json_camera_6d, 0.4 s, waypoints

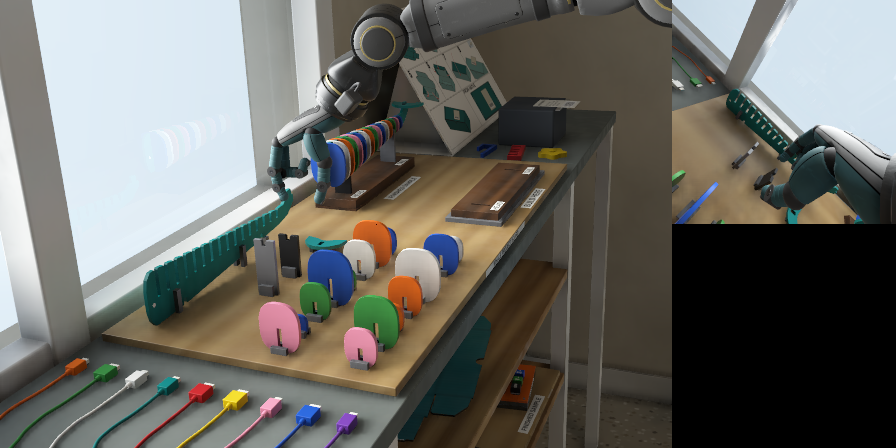R -43 -37 1072, 3 96 27, -91 -8 41, 23, tips 13 15 105, 13 64 105, 5 36 62. Base. Camera 457, -6 -94 -34
{"arm": {"position": [-0.043, -0.037, 1.072], "rotation": [-0.420, 0.255, -0.871, -0.907, -0.084, 0.413], "gripper": 0.023, "thumb": [0.013, 0.015, 0.105], "index": [0.013, 0.064, 0.105], "middle": [0.005, 0.036, 0.062]}, "base": [0.000, 0.000, 0.000]}

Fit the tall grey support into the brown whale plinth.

{"arm": {"position": [-0.091, 0.002, 1.065], "rotation": [-0.420, 0.247, -0.873, -0.907, -0.093, 0.410], "gripper": 0.023, "thumb": [0.013, 0.014, 0.105], "index": [0.013, 0.064, 0.105], "middle": [0.005, 0.036, 0.062]}, "base": [0.000, 0.000, -0.001]}
